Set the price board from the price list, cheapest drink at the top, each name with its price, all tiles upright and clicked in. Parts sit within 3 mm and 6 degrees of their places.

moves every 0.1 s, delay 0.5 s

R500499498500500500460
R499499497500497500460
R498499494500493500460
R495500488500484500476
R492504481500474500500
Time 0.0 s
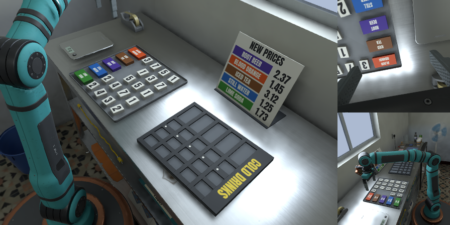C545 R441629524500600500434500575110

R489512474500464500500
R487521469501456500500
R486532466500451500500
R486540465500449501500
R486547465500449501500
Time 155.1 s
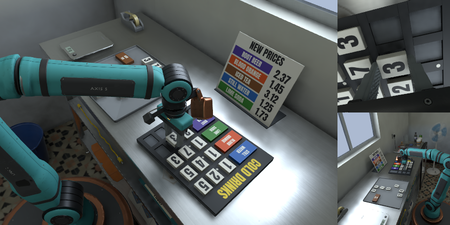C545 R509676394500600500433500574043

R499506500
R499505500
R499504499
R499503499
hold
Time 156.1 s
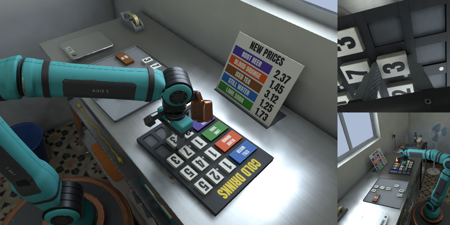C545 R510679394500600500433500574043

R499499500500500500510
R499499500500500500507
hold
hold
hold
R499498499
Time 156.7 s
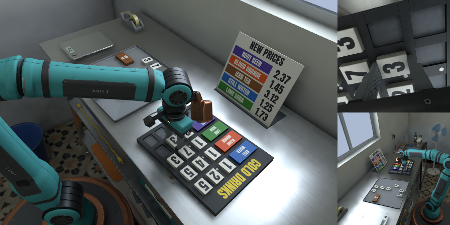C545 R510679394500600500433500574049

R499497499
hold
R500497500
hold
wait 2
R499499499500500500460
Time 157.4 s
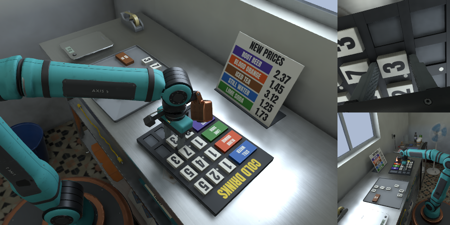C545 R510679394500600500433500574050

R499499499500500500460
R499499499500500500490
R499499500500500500490
R499500500500500500490
R499504500
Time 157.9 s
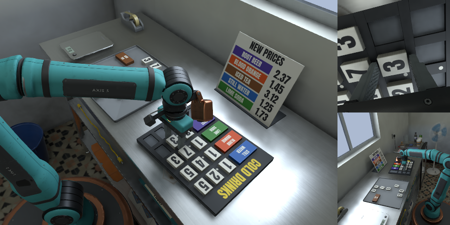C545 R510679394500600500433500574043

R499509499
R499514499
R499517499
R499518499
R499516499
R499508499
R499500499
R499499499
R499498499
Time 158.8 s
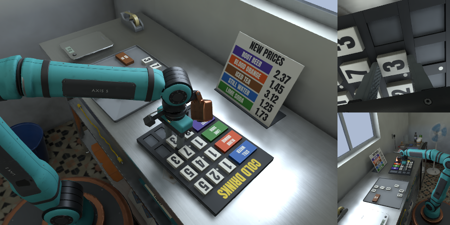C545 R510679394500600500433500574043

hold
hold
R499498499500500500510
R499498499500500500507
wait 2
R499498500
R499492500
R499485500
R497478502500498500500
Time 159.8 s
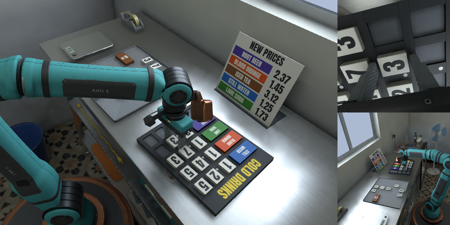C545 R510679394500600500433500574050

R493474507500495500500
R484476519500488500500
R474482531500479500500
R463490545500470500500
R455495555501464500500
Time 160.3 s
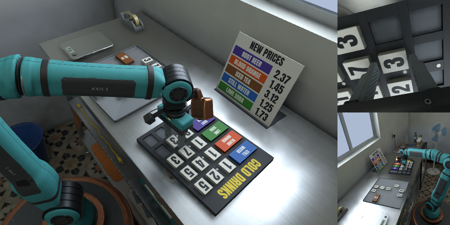C545 R509675394500600500432500574050

R451498560501461500500
R450499560501460501500
R451499559501460501500
R451500559501461501500
R451501560501461501500
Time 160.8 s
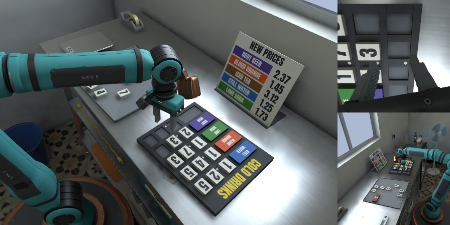C545 R498668408500600499412501547050

R450503560501461501500
R452505558501462501500
R458508550501467501500
R467509538501474501500
R479508524501484501500
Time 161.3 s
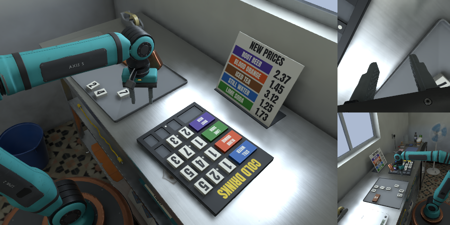C545 R477668435500600499401500489050

R489506512501492501500
hold
hold
R499500500
hold
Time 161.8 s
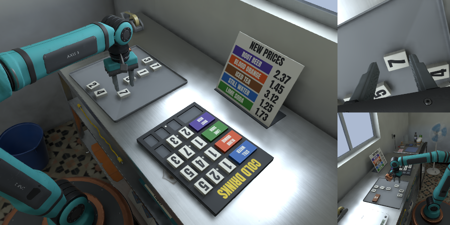C545 R461671455500600499416500446050

hold
R500507500500500500507
R500515500
R500521499
R499520499
R499515499
R499509500
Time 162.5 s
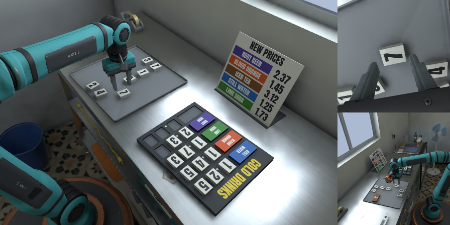C545 R460672456500600500417500445052

R499505499
hold
hold
R500499500
hold
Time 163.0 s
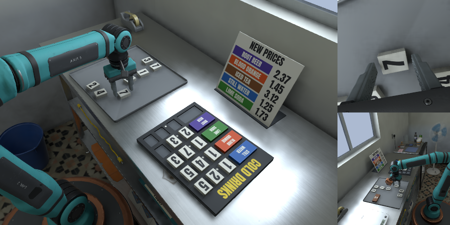C545 R460680456500600500417499445057

hold
hold
R499499499500500500460
R499499499500500500460
R499499499500500500460
R500499499500500500490
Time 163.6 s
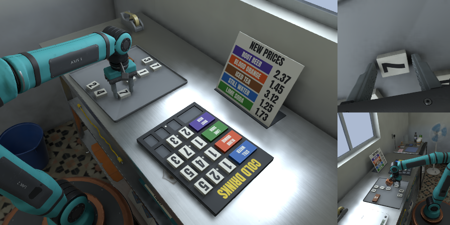C545 R460681456500600500417499445057

R500494499500500500490
R500486499500500500490
R500477498
R502469495500502500500
R508469485500508499500
R515474471500516500500
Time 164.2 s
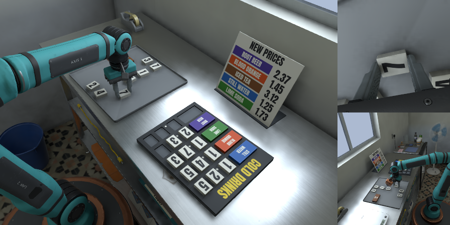C545 R460681456499600500417499445043

R524483456500525500500
R531491445500532500500
R535497438499536499500
R536499435499537499500
R536500435499536499500
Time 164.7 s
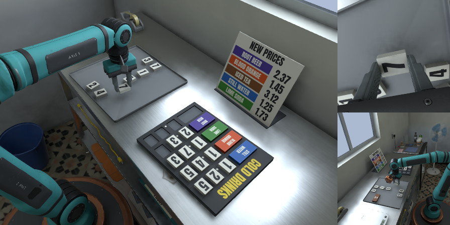C545 R462671454500600500414500449043

R536500436499536499500
R536500437498536499500
R536501436498536499500
R536504435498537499500
R536507435499537499500
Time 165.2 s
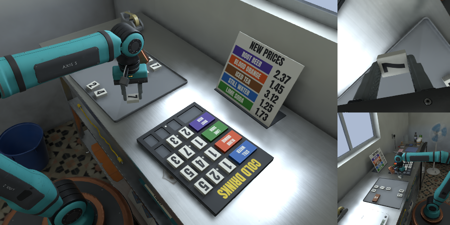C545 R476668429499600501400499496043

R532510442499533499500
R527512452499526500500
R517512468498517500500
R509510482498509500500
R503506493499504499500
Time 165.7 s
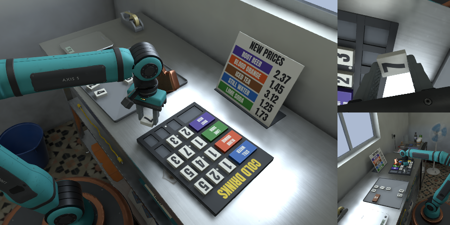C545 R491669402499600501413499549043

hold
R500500499
hold
hold
R499505500
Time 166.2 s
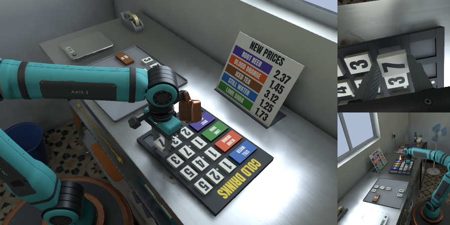C545 R500673386499600500432500573043

R499510500
R499512500
R499511499
R499511499
R499513499
R499514500
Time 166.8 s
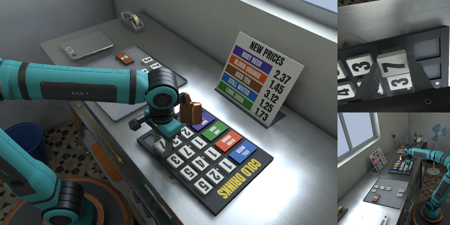C545 R501675385500600500433500574043

R499517500
hold
R499515499
R499508499
R499500499
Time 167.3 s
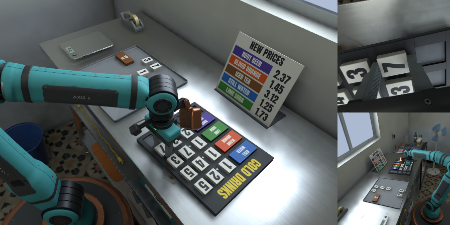C545 R501679385500600500433500574043

R499498499
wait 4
R499498499500500500510
R499498499500500500507
hold
hold
R500498500
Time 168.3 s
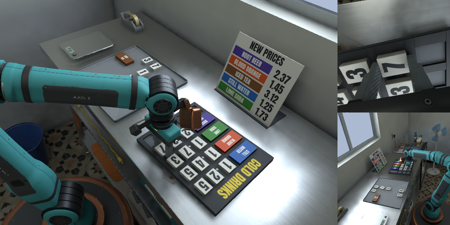C545 R501679386500600500433500574043

R500492500
R499485500
R498477503500499500500
R495473509500497500500
R490476525500492500500
R484482541500486500500
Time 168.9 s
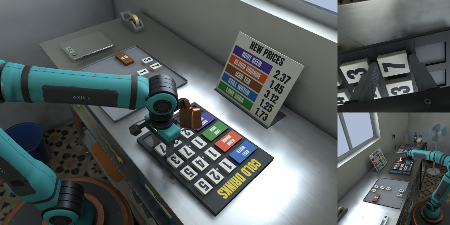C545 R501679385500600500433500574050

R479489556500481500500
R476495565500478500500
R474498570501476501500
R472499572501476501500
R472499573501475501500
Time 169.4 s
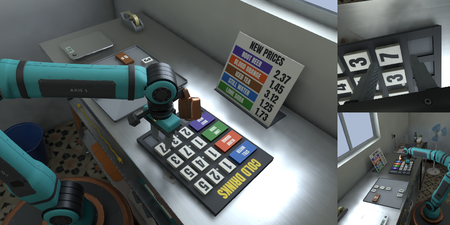C545 R499670391500600500428500570050

R471500574501475500500
R471500576501474500500
R470500579501474500500
R469499582501472501500
R468500586501471501500
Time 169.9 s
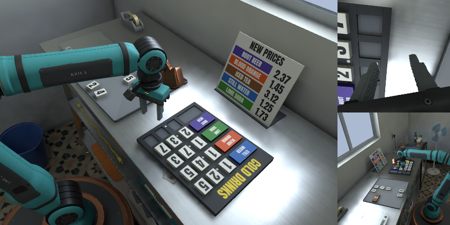C545 R489668420500600499409500542050

R467499590502470501500
R466500592502470501500
R465500592501469501500
R465502591501469501500
R466504589501470501500
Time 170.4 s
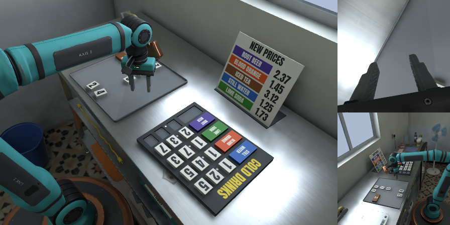C545 R477668454500600499400500503050

R470507580501473501500
R475509566501478501500
R482509546501484501500
R490507527501491500500
R495504512501496500500
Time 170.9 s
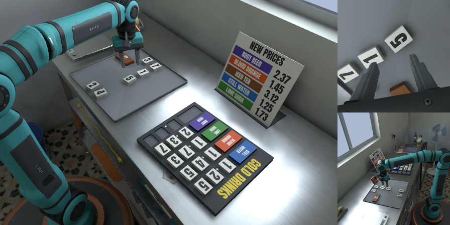C545 R463668493500600499409500458050

hold
hold
hold
R500508499500499500507
R500516499
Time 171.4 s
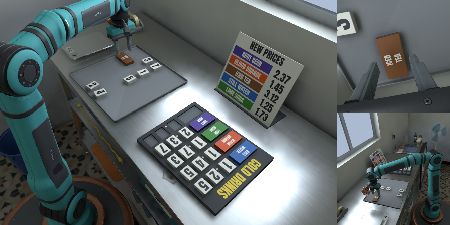C545 R454672517500600499423500436050

R500521499
R500520498
R500515498
R500509498
hold
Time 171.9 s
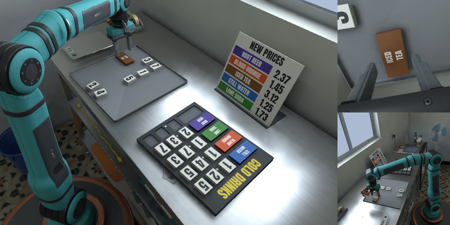C545 R454675517500600499424500435057

R500501499
hold
hold
R500498499501500500460
R499498499501500500460
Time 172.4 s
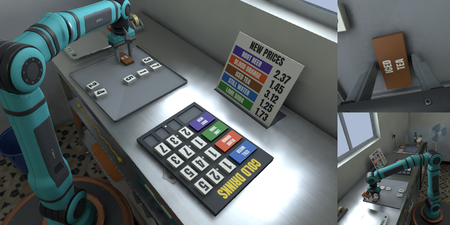C545 R454681517500600499424500435057

R499498498500500500460
R500499498500500500490
R500494499500500500490
R500486499500500500490
R501476497
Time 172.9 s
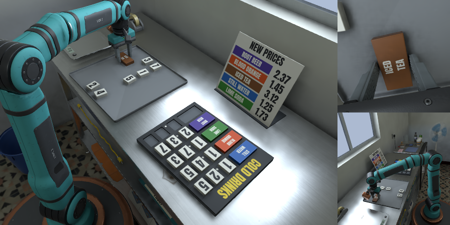C545 R454681517500600500424500435043

R504469494500502500500
R511468486500507500500
R520474473500513500500
R532482458500520500500
R543490444500527500500
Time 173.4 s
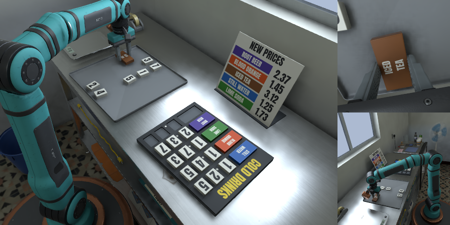C545 R454678517500600500424500435043

R551495435500531500500
R555498430500534500500
R556499428500535499500
R556500427499535499500
R556500427499535499500
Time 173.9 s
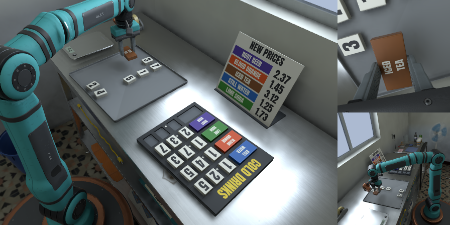C545 R464668505499600500412499453043

R557499427499535499500
R557499428499535499500
R557500428499535499500
R556502428498535499500
R554505429498534499500
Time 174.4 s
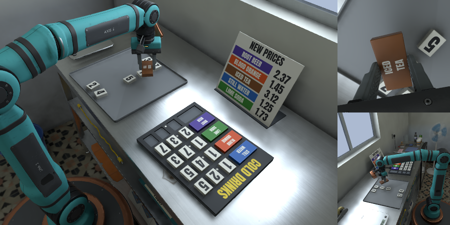C545 R488668474499600501400499503043

R549509437499531499500
R540512448499525499500
R529512463499518499500
R516510478499510499500
R507507490499505499500
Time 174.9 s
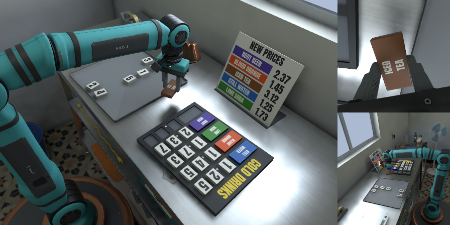C545 R512669443499600501416499554043

R502503496
hold
hold
hold
hold
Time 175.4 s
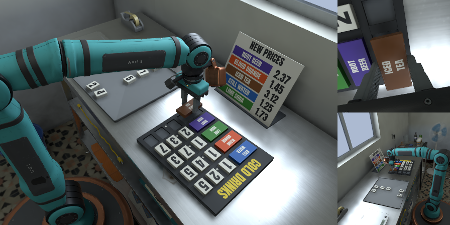C545 R524673427500600500432499574043

hold
hold
R498499501
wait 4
R500505499
R501510499
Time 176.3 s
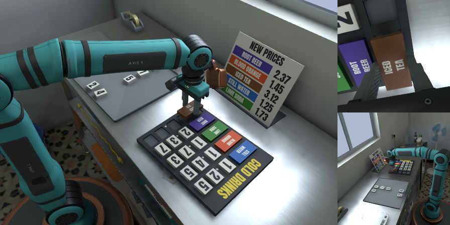C545 R524674427500600500433500574043

R501513499
R500511500
R499511500
R499513500
R499515500
R499517500
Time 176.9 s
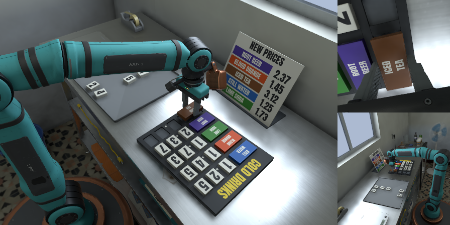C545 R525677427500600500433500574043

R499517500
R499515500
R499508500
R499500500
R499498500
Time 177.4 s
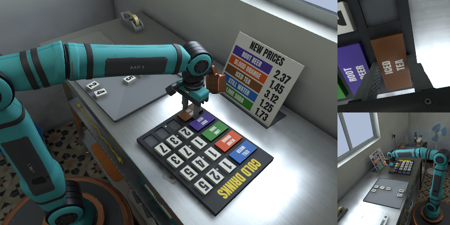C545 R525679427500600500433500574043

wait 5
R499498500500500500500
hold
R499499500
hold
hold
hold
R499499500500500500510
R499499500500500500507
hold
hold
R499497499
R499490499
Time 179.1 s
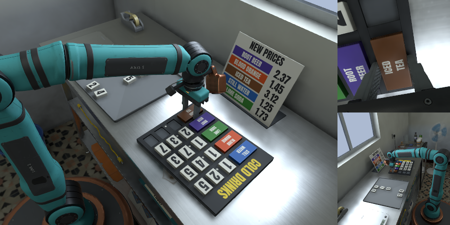C545 R525679427500600500433499574051

R499482500
R497475504500498500500
R494473510500495500500
R487476523500489500500
R480482538500482499500
R470490555500473500500
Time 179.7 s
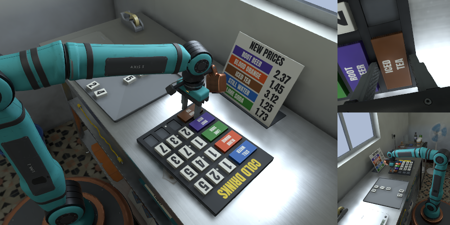C545 R525677427499600500433499574050

R463495567500467500500
R459498575500464500500
R458499578501462500500
R458499579501462501500
R458500579501461501500
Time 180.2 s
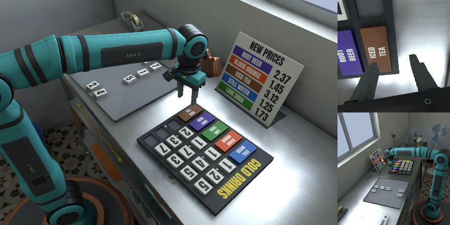C545 R519668439500600500419500559050

R458500579501462501500
R457500578501462501500
R458502577501463501500
R460505573501464501500
R467508562501470501500
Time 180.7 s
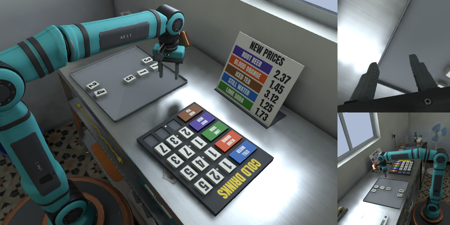C545 R501668473500600499400500506050

R474510547501477500500
R484508529501486500500
R492506515501492500500
hold
hold
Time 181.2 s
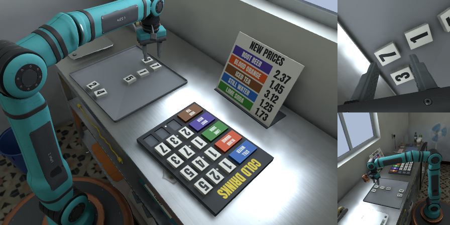C545 R484669505500600499411500453050

hold
hold
hold
hold
R501499498
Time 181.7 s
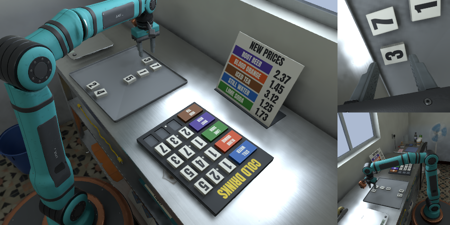C545 R480672513500600500419500442050

hold
hold
R500498498
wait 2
R499507498500500500504
R498515497500499500500
R498521497
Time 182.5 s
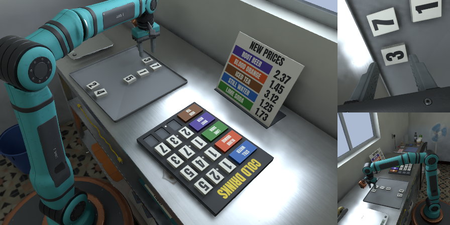C545 R481672513500600500418500442050

R498520498
R499515499
R499509499
hold
R500500498
hold
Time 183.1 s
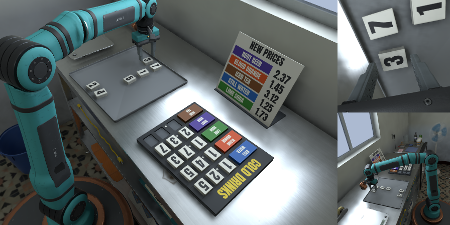C545 R480678513500600500419500441054

R500499499
hold
hold
hold
R500499499500500500460
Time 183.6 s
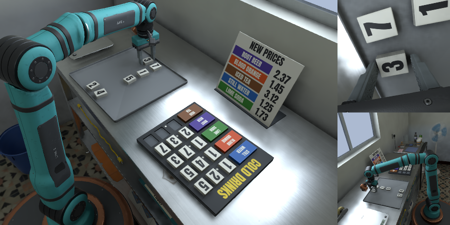C545 R480681512500600500419500441054

R500499499500500500460
R500499499500500500460
R500499499501500500490
R500494499501500500490
R500486499500500500490
R500476497500501500500
R501469493500503500500
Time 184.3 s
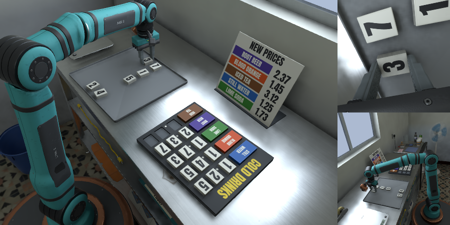C545 R480681513500600499419500441043

R505469481500507500500
R510474466500514500500
R517483447500522500500
R522490429500530500500
R526495417500535500500
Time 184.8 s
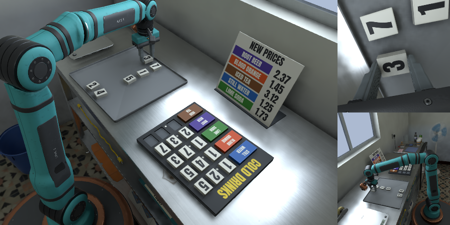C545 R480676512500600500419500442043

R527498410500537500500
R528499408499538499500
R528500408499538499500
R528500409499538499500
R528500409499539500500
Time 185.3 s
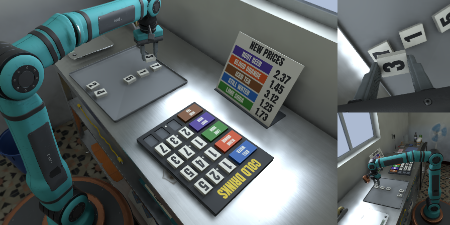C545 R486668493499600500405500468043

R528501409498538500500
R528505411498537499500
R525509420498533499500
R520512434499528499500
R514513453499520500500
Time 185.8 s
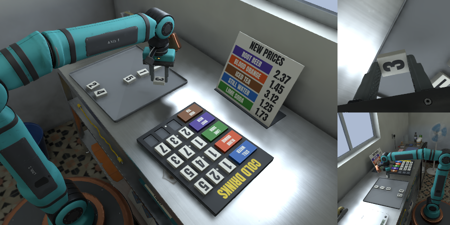C545 R498668453499600501403499525043

R508511472499512500500
R504507486
hold
hold
hold
